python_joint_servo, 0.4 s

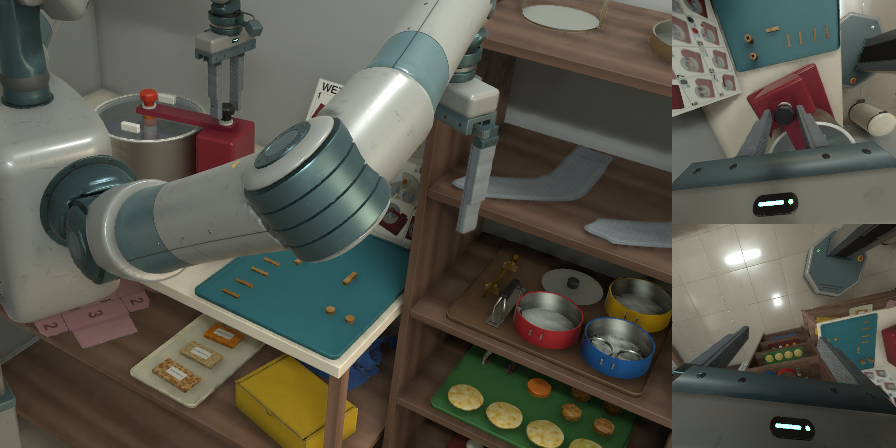R joints -2 121 29 108 -51 102 -149, 400 -451 496, 0 0 -100, 0 100 0, 128. L joints 120 51 -110 114 -72 86 -13, 532 280 295, 0 0 -100, -95 -30 0, 47. Torso joints 734. Base. Camera -260 -1080 1012, 54 66 -53, 80 -60 7
right.servo_j([-0.030, 2.117, 0.511, 1.887, -0.890, 1.782, -2.596])
right.gripper.move(0.128)
left.servo_j([2.099, 0.891, -1.926, 1.991, -1.248, 1.503, -0.232])
left.gripper.move(0.047)
torso.move(0.734)
base.move(0.000, 0.000, 0.000)

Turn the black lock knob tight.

left.servo_j([2.174, 0.872, -2.030, 1.988, -1.215, 1.443, 0.731])
